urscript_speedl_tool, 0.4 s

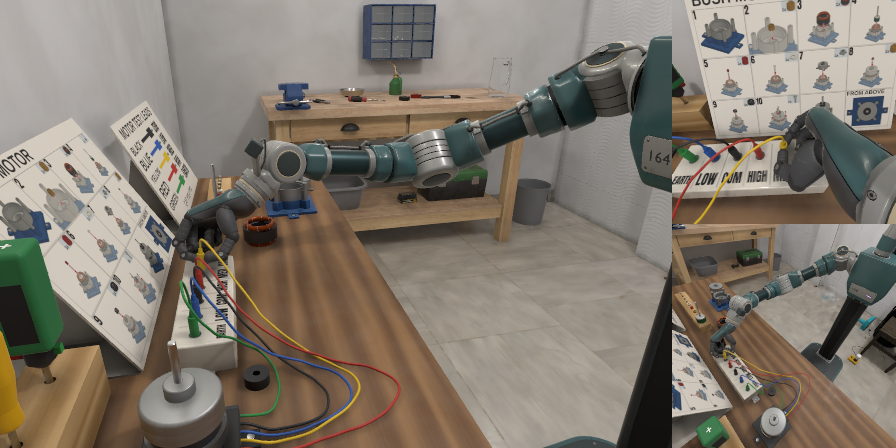R -220 339 645, -9 76 -64, -99 -2 11, 1, tips 18 36 106, 18 58 108, 7 46 62, -10 43 55, -22 42 50. Base. Camera 1222, 0 38 92, 100 1 0

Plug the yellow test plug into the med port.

speedl(in_tool([-0.003, -0.002, 0.006, 0.00, 0.00, 0.00]), a=5)
rq_move(254)
set_thumb([0.001, 0.010, -0.010])
set_index([0.002, -0.012, -0.010])
set_middle([0.000, 0.000, 0.000])
set_ring([0.000, 0.000, 0.000])
set_little([0.000, 0.000, 0.000])
set_base([0.000, 0.000, 0.000])
